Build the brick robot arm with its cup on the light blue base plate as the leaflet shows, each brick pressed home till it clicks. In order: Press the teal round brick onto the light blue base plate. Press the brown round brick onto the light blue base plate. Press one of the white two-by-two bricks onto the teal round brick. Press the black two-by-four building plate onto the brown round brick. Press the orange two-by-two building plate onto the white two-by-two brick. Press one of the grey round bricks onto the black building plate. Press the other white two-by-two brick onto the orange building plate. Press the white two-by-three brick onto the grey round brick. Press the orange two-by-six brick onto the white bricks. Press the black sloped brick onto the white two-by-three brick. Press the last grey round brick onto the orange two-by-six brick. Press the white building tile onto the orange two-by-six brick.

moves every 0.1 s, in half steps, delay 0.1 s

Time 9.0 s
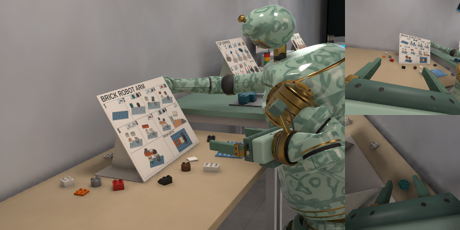C514 R460613635449579465444500583054e560574666 L530571458433508574574499567110e622604443

hold
hold
R502510500502500500500
R504522502
R504528502
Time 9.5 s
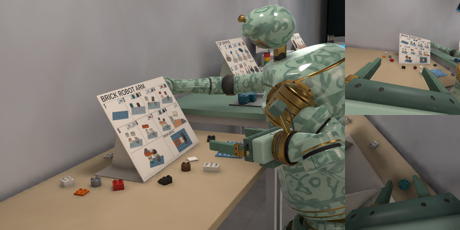C514 R460615635449579466444499583054e560575666 L530571458433508574574499567110e622604443

R502524502
R500518500
R500510498
hold
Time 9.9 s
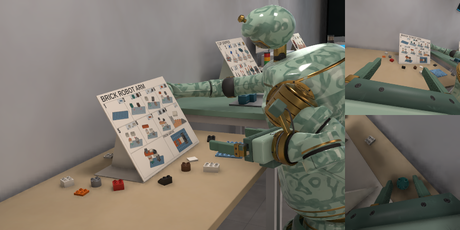C514 R460620635449579466444500583054e560576666 L530571458433508574574499567110e622604443

R502500500
R502500500500500500475
hold
R500498500
